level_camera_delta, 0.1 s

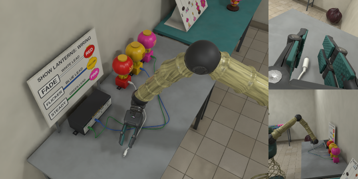R -28 1057 611, -29 32 -90, -95 0 31, 33. Base. Camera 1142, 1 75 66, 100 -1 0

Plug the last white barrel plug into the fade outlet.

R499526499500500500497 B500500500
